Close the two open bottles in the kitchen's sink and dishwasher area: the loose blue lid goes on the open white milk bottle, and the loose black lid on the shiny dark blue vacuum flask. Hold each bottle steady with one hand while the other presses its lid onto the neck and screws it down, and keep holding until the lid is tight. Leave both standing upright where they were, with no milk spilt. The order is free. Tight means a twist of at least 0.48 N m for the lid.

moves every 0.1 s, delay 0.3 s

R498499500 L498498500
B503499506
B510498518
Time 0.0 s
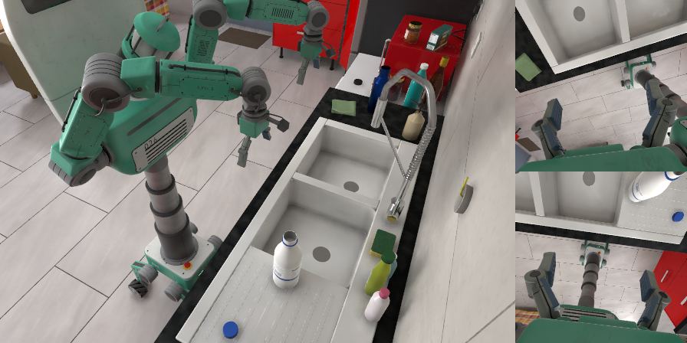C545 R498671435500600500447500415116e414606422 L547667534500600500447500415116e463600521

B516497530
B516497531
B510499519
hold
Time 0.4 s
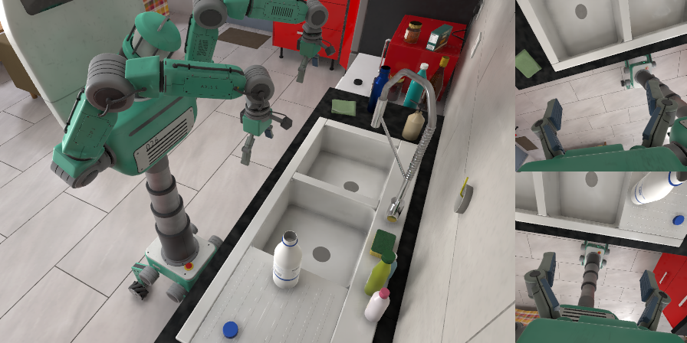C545 R502670437500600500450500413116e417606422 L547666538500600500450500414116e464600521

hold
hold
hold
hold
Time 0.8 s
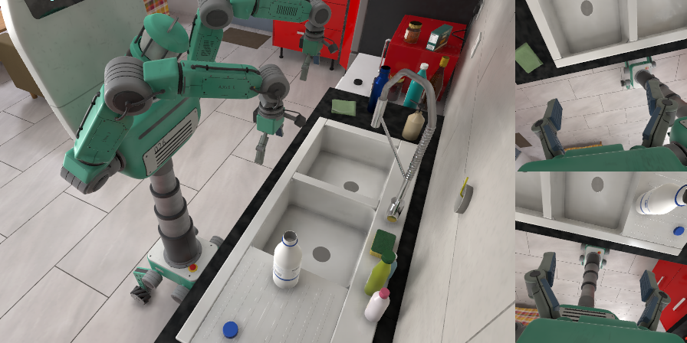C545 R508671440499600500454500411116e425606420 L548667543500600500454500411116e466600522

hold
R498498499
hold
hold
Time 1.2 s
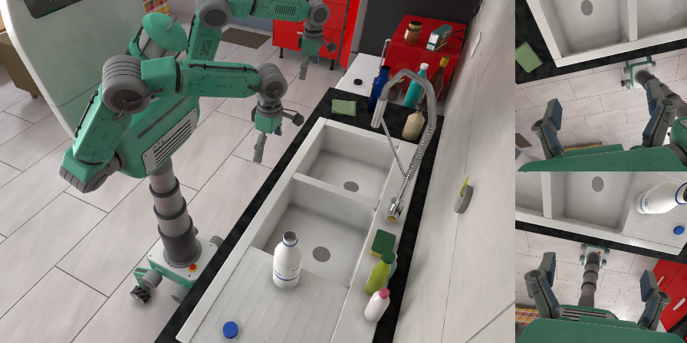C545 R508671440499600500454500411116e425606420 L548667543499600500454500411116e466600522

R496502493500499500500 L496502492499505499500
R494506484500497500500 L494506482498512497500
R490510471500494500500 L490511468496521495500
R486514461500492500500 L486515457494529493500
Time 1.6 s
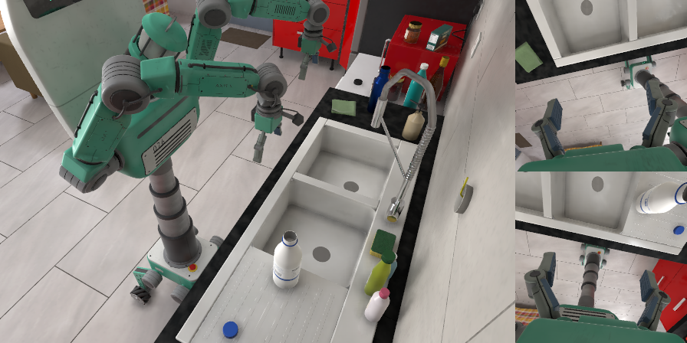C545 R508671440500600500454500411116e425606420 L548667543500600500453500412116e466600522

R484518455500490499500 L484517454493534492500e485493509
R484520454500489500460 L485518453491535493500e493493516
R485520455500488500460 L486519454489535495500e503493524
R486521456500487500460 L486519455488536496500e513494529
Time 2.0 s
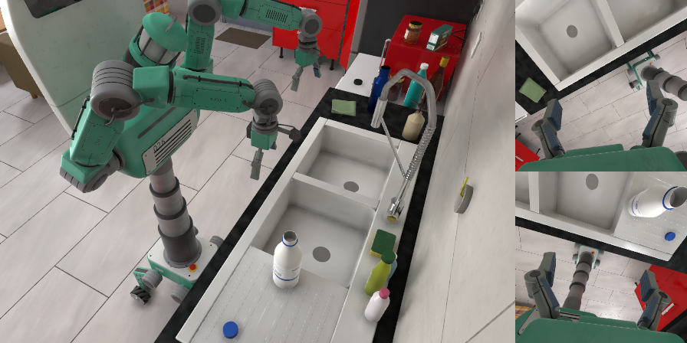C545 R504677426500600500463500407116e422605412 L544673528506599492425499434116e459598523

R486521456500487500460 L486519453486536497500e523497531
R486521456500487500477 L485519451485535499500e533501530
R486522456499486500500 L483521448484533501500e543508526
R486523456499486500500 L483522445482530503500e551515520
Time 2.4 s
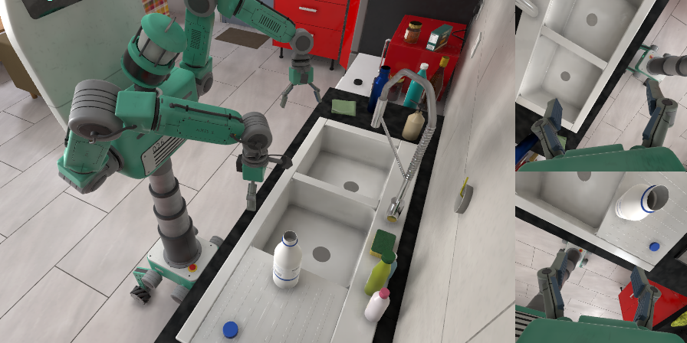C545 R498686406500600500482500402081e417607397 L538682507504596473402500483116e458594532

R486524457500486500500 L483523444482524505500e554521511
R486525457500486500500 L484523444483517506500e553526503
R486526458500486500500 L484523443483510507500e550529498
R485527459499487500500 L484523443483503507500e547532496
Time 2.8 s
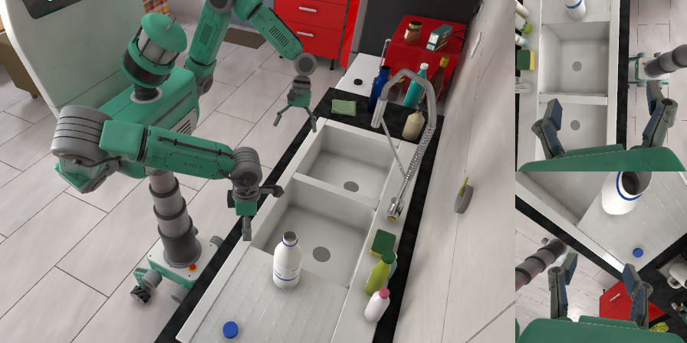C545 R492697387500600500502500400072e413612383 L531692484484587453405499530116e474597542

R486528460499487499500 L485523443483495507500e543534496
R486530461500487500500 L486523443483489507500e543539498
R487531464500487500500 L487523444483484506500e547547505
R490531467499488500500 L489522447484481504500e553560512
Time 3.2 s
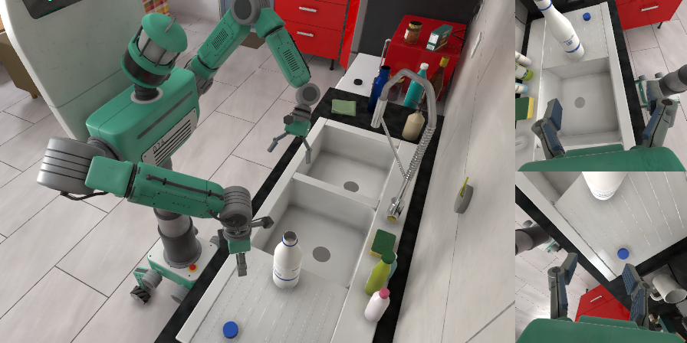C545 R487709368500600500523500403072e409619369 L525702458471571436409500542116e494608542

R493524477499491500500 L493516463489484503500e548563517
R495515489499495500500 L495511478493489502500e542567522
R497509495499497499500 L495508485495492501500e538579525
R497509495499497499500 L497507488496492501500e532591523
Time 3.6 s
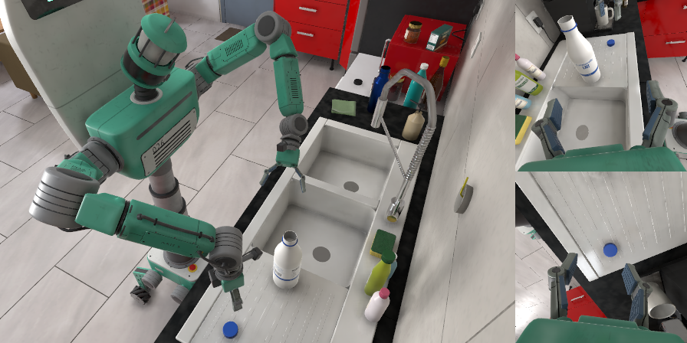C545 R482723352499600501541501409072e406629359 L519712433483552417402501521116e513627544

R497510494500497500500 L500507488495492501500e520583511
R497510493500497500500 L501506486495492501500
R496513492500497500500 L498507483495491501500
R495522490500495500500 L496511472493488500500e498564476
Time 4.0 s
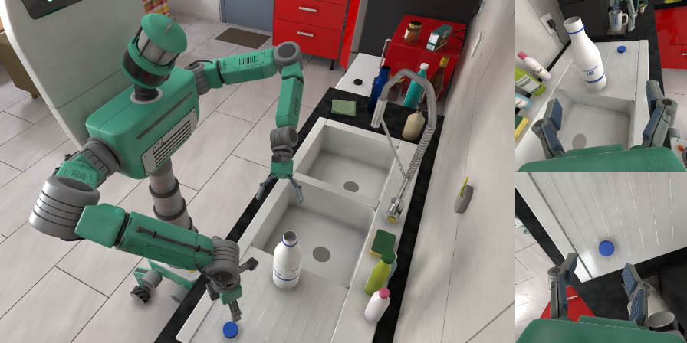C545 R481729348500600500546500411072e406633356 L518715426493547412400501509116e528660554

R496531490500493500500 L496515462491484499500
R498528493500494500500e508521493 L499512465491486500500
R498519497 L500508478494491500500
R498506501499499499500 L499502491497495499500
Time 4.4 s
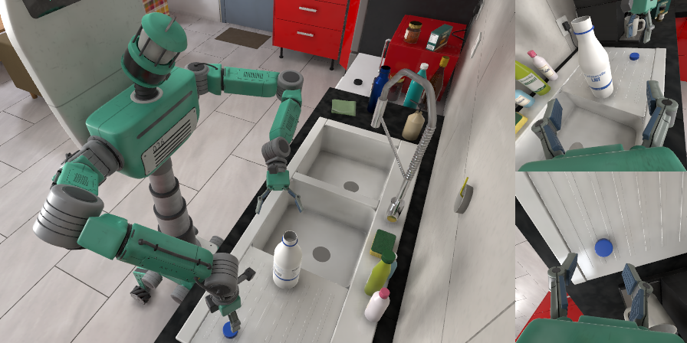C545 R480737344500600500552500415072e407638354 L518720415507539408400501493116e531686550

R499498503499499499500
L499499503
hold
hold
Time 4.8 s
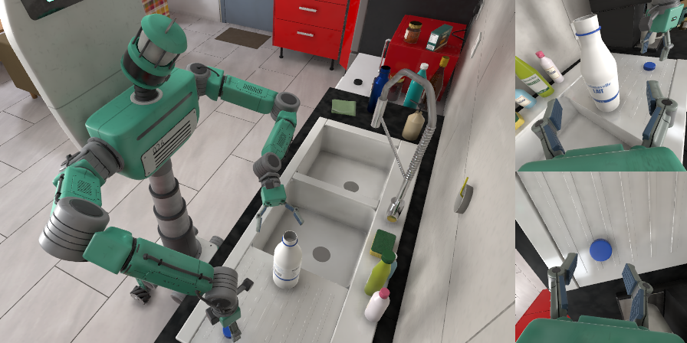C545 R479745342500600500556500417072e409643351 L518723406518533407402500481116e527704540

hold
R499498502 L498498502
R499497503
R499496502 L499498502
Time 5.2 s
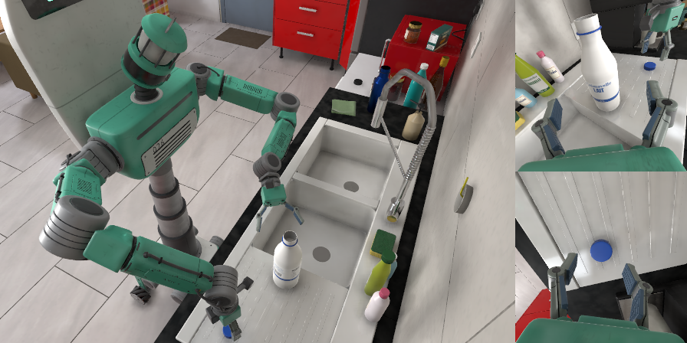C545 R479745343500600500556500417072e409643352 L518723407518532407402500481116e527705540

L499498502
hold
hold
R500502502 L501500495
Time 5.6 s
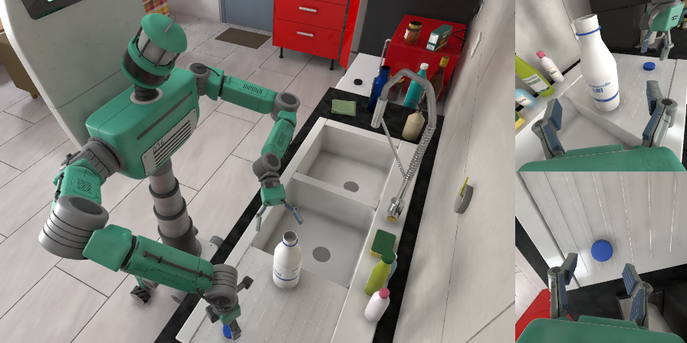C545 R479745343500600500556500417072e408643352 L518723407518532407402500481116e527705540

R501506502 L503501487
R501513501 L505505476
R500517501 L507509468
R499518501500500501500 L506511464e488504464
R500515501 L506510466e487503466
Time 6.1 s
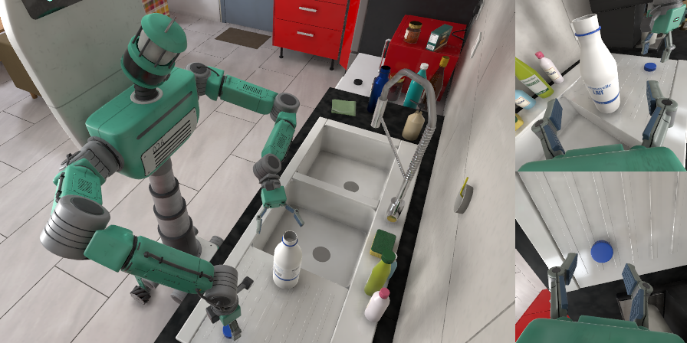C545 R480746343500600500556500417072e409643352 L518724404518532407402500481116e526704537

R499512502 L505508474e488502471
R499508502 L503504482
R499504503 L501502490
R500501503 L501501496
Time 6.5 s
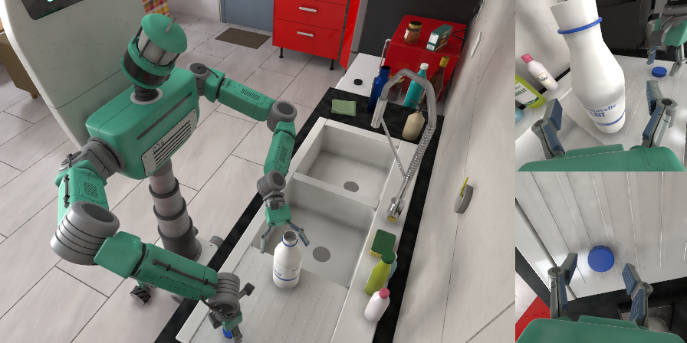C545 R480755343499600500556501417072e413648351 L522729387518533407402500481116e521705521

hold
hold
R499498501500500500460 L499498501
R499498501500500500460 L499498501
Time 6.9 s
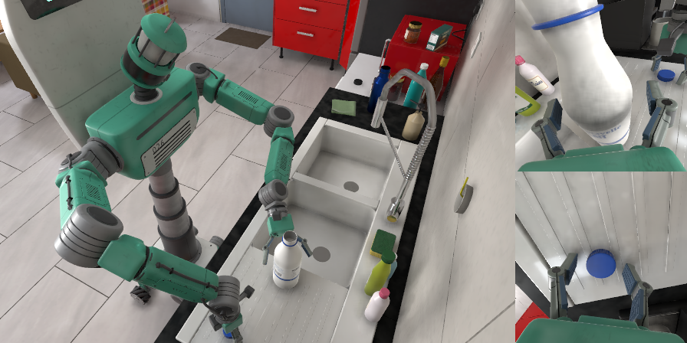C545 R480758343499600500556501417072e414649351 L523731382518532407402500481116e519705517

R499498502500500500460
hold
R499498502499500500460
R499498501499500500490
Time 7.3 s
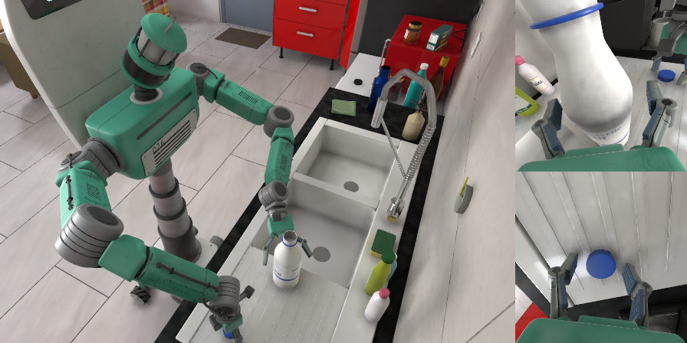C545 R480758343499600500556501417054e414649351 L523731382518532407402500481116e519705517

R500498501500500500490
R500498501500500500490
hold
hold
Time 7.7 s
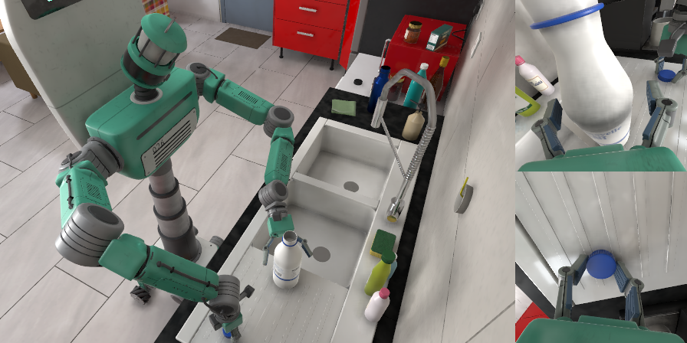C545 R480758343499600500556500417042e414649352 L523731382518532407402500481116e519705517

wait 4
L500498502
hold
L500498503
hold
L499498502
R499496502
R499489502
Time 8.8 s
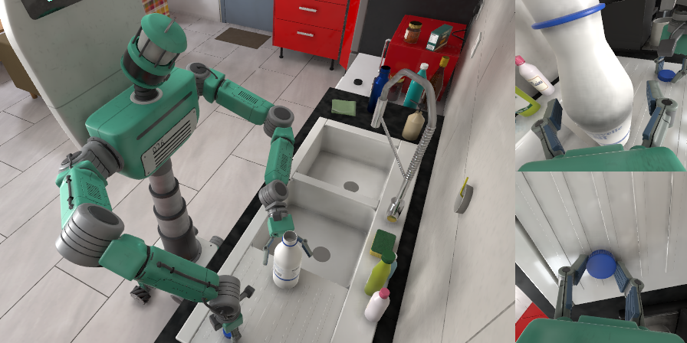C545 R480758343499600500556500417042e414649352 L523731382518532407402500481116e519705518

R500479502500498500500
R502464504500490500500e489491499
R503452507500480500500
R505448509500472500500
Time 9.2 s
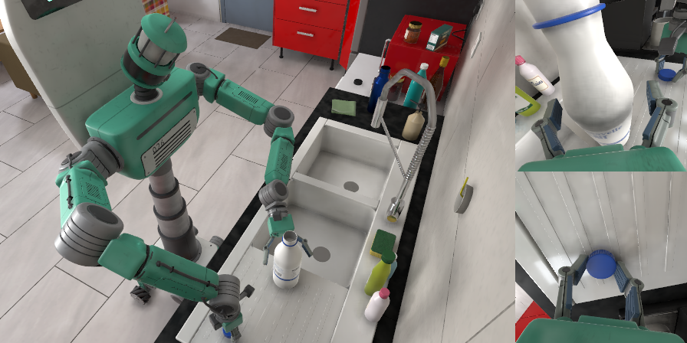C545 R480756343499600500556500417042e414648352 L523731382518532407402500481116e519705518

R507450511500466500500
R509455513500464500500
R511458515500464500500 L500499501500500500460
R512461516500464500500e504497503
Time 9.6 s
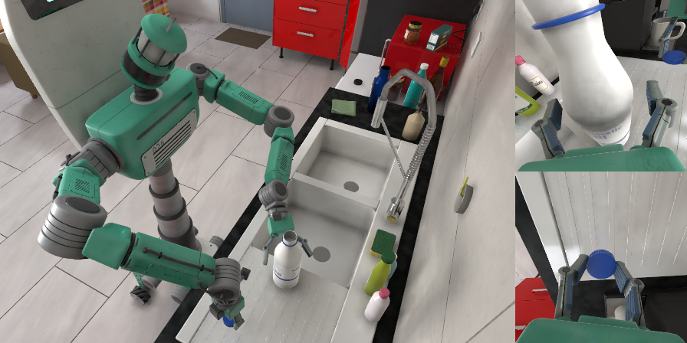C545 R482738345500600500576500436042e407641352 L523731382518532407402500481116e519705518

R512464518500464500500e506499503 L499498502
R514466519500464500500e510499505
R515467520500464500500e513498507
R516469522500464500500e515499508
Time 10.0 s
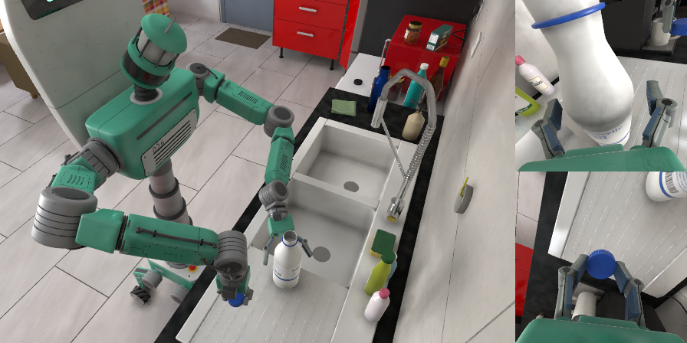C545 R487718352500600500600500492042e406636354 L523731382518532407402500481116e519705517

R517471524500464500500e518500509
R519473526500464500500
R521475528500464500500
R523477531500464500500
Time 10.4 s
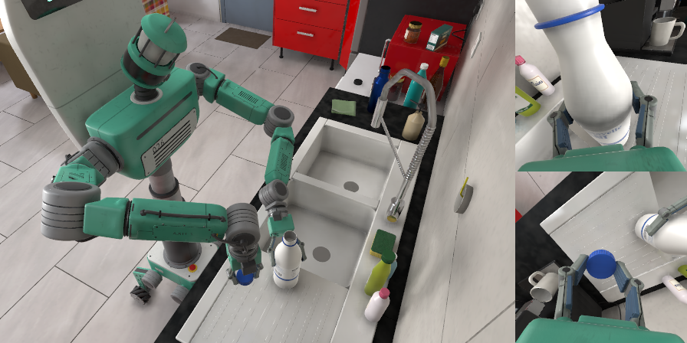C545 R493706359500600500592500539042e409635356 L523731382518532407402500481077e519705517

R525480533500465500500
R526485534500467500500
R525490533500471500500
R519495526500479499500
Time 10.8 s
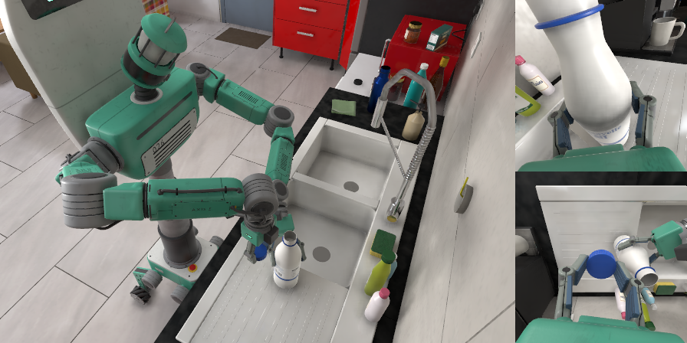C545 R502695371500600500559500581042e418633363 L523731382518532407402500481077e519705517

R512498517500487499500e516509508
R504499508500494499500
R500499503500498500500
hold
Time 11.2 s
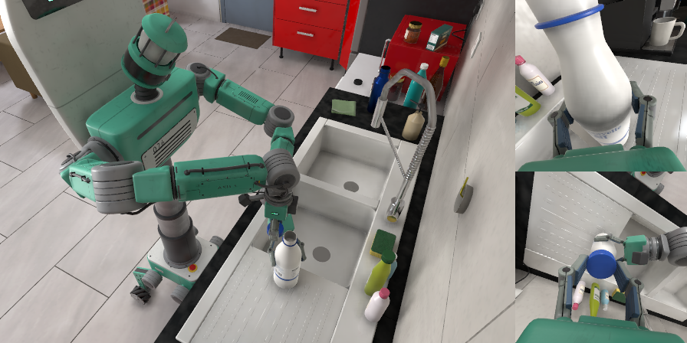C545 R513691384499600500520500598042e428634371 L523731382518532407402500481077e519705517

hold
hold
hold
hold
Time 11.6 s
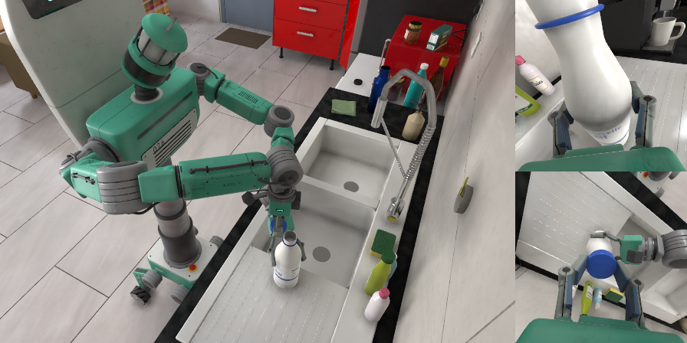C545 R514691385500600500514500599042e430635371 L523731382518533407402500481077e519705517

R505499501
R511501500
R517504500
R519508499500500499500
R513510500
R505511501
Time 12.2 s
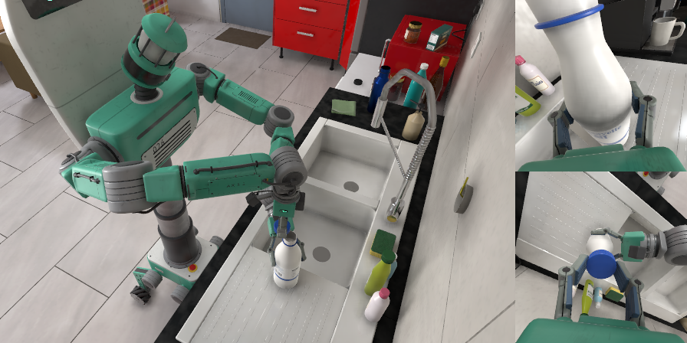C545 R518692385499600500514500599042e432636373 L523731382518533407402500481077e519705517

R501510501
R499508501
R499507502
R499506502
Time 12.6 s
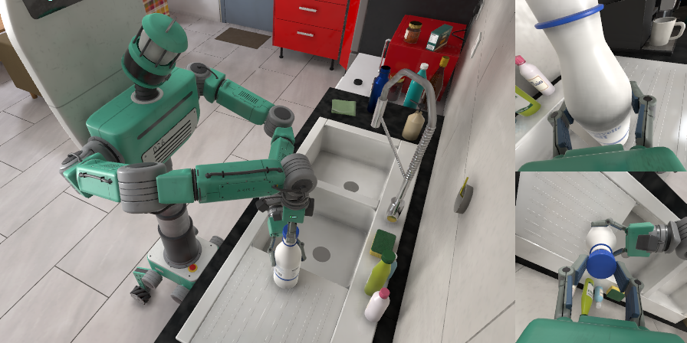C545 R523697384500600500514500599042e437640376 L523731382518532407402500481077e519705517

hold
hold
hold
hold
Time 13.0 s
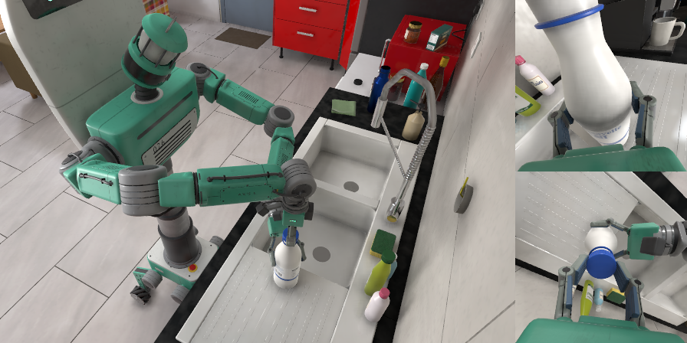C545 R523701384500600500514500599042e438642375 L523731382518532407402500481077e519705517

R499501501500502500500
R499504501500507500500
R499504501500517500500
R499502502500528500500
R499502502500540500500e504501505
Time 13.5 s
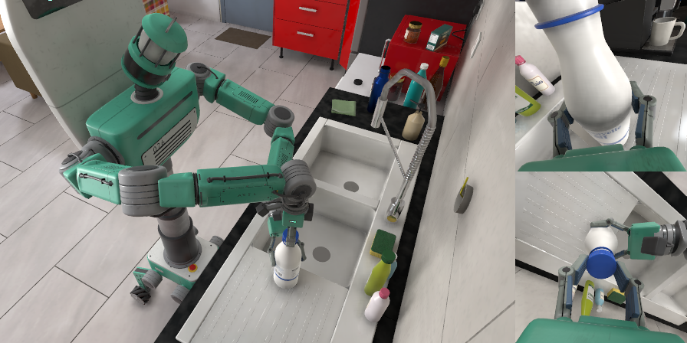C545 R523701384500600501517499599043e438642375 L523731382518533407402500481077e519705517

R499502501500550500500
R499502501500554500500
R499502502500556500500e505497508
R499502502500556500500
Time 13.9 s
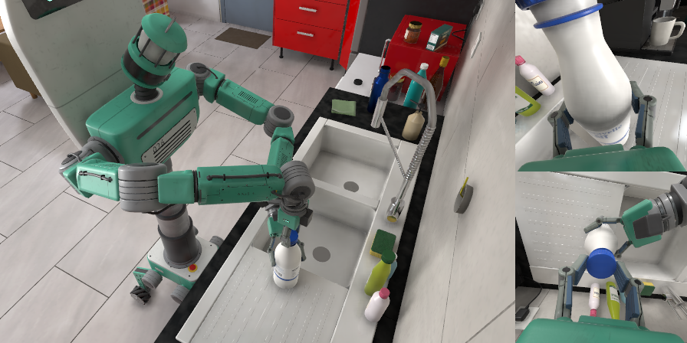C545 R523702384501600500561500579042e437640376 L523731382518532407402500481077e519705517

R499502502500556500500 L500498501500500501490
R499502502500556500500 L500498501500500501490
R499502502500555500500e505498509 L500498501500500500490
R499501502500556500500
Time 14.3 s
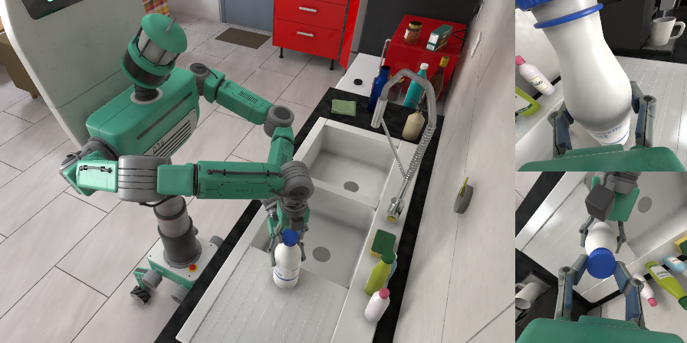C545 R522702384500600500600500508042e437637379 L523731382518533407402500481077e519705517

R499501502501556500500 L500498501500500500490
R499501503500556500500 L499498501500500500490
R499501503500556500500
R499501503500555500500e507498512
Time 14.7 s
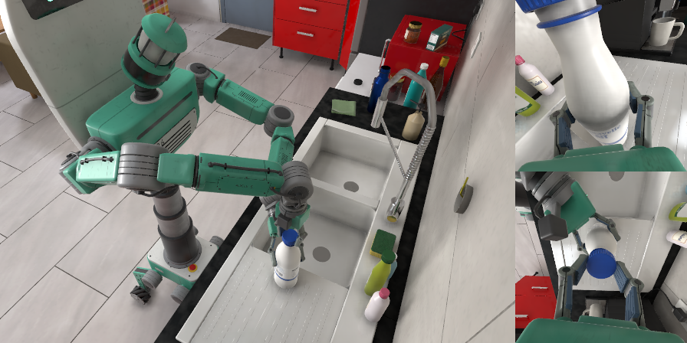C545 R522702384500600500573500432042e438633383 L523731382518533407402500481070e519704517

R500501503500555500500
R500501503501556500500 L499498501
R500501503501556500500
R500500503500556500500
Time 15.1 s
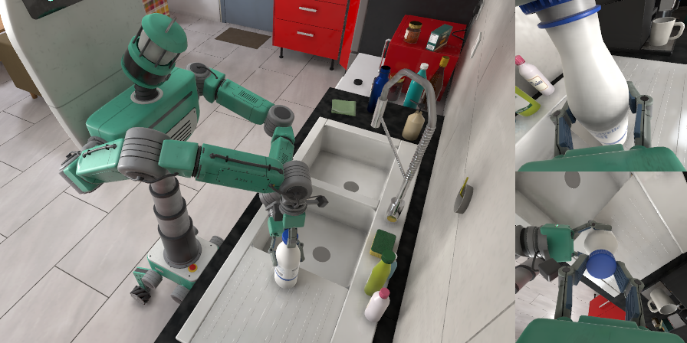C545 R522702384500600500499500400042e438629389 L523731382518533407402500481067e519704517

R500500502500556500500e507502513 L499498501500500500505
R500500502500555499500
R500500502500555499500
R500500502500555500500
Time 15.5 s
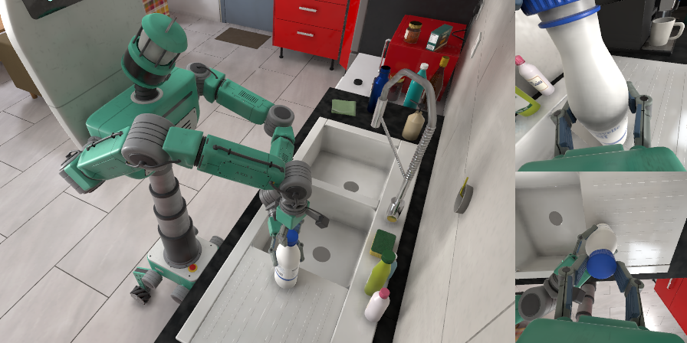C545 R522702385499600500418499442042e440626397 L523731382518533407402500481066e519704517

R500500502500555500500
R500500501500557499500
R500500501500558499500
R500499500500558500490e509506513
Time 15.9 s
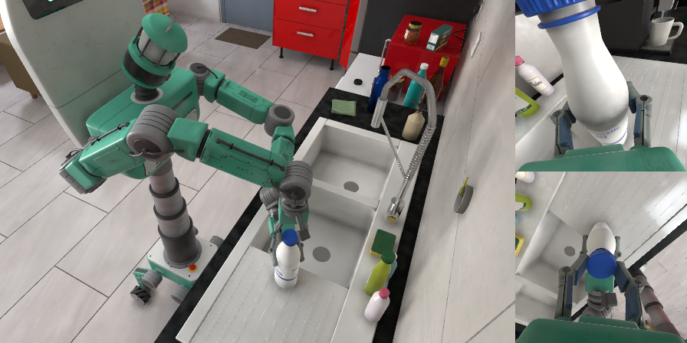C545 R522702385499600500402499519042e442625404 L523731382516533407401500483067e520703517

R500499500500557500490
R500499500500551500490
R499499501500542500500
R499499501499525500500
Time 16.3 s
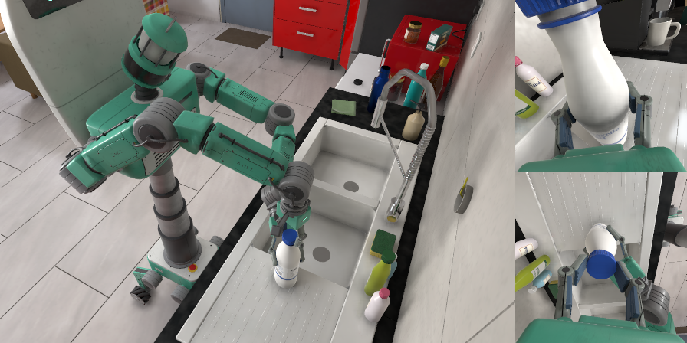C545 R523703385500600501439499579044e443625409 L523731383515533407401499484067e520703517

R498499500499511500500
R498499500
hold
hold
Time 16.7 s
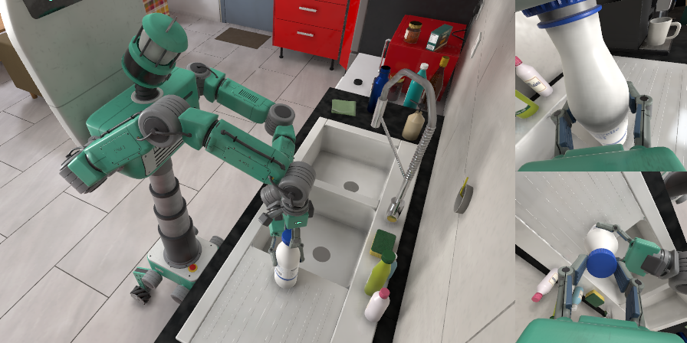C545 R523703385500600500482500598044e445626414 L523731382516533407401500483067e520703517

hold
R498499500500511499500
R498499500500521499500
R499499500500522500500
